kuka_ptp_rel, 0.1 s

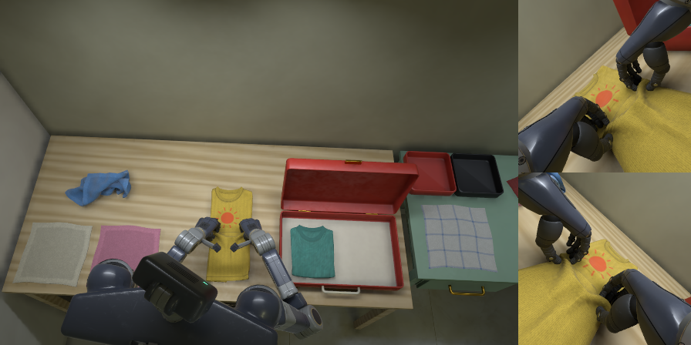R joints 71 33 -102 103 31 -55 11, 440 -103 797, -1 11 -99, 88 46 4, 18, tips 16 35 122, 21 66 125, 4 69 124, -13 67 122, -28 68 109. L joints 7 -1 -35 105 -7 -64 18, 422 23 796, 2 -11 -99, -98 22 -4, 17, tips 16 -35 121, 21 -66 124, 4 -69 124, -12 -66 122, -27 -68 110. Torso joints 586. Base. Camera -120 -215 2450, 46 6 -89, 17 -99 3

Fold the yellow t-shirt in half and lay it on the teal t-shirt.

R: PTP_REL {A1 0.07, A2 -0.01, A3 -0.07, A4 0.06, A5 -0.05, A6 0.00, A7 0.02}
R: GRIP(5.1)
R: SET_ring({ring_x 0.0, ring_y -0.9, ring_z 0.0})
L: PTP_REL {A1 0.01, A2 -0.13, A3 0.02, A4 0.05, A5 -0.06, A6 0.08, A7 -0.04}
L: GRIP(3.6)
L: SET_little({little_x -0.1, little_y 1.3, little_z 0.0})
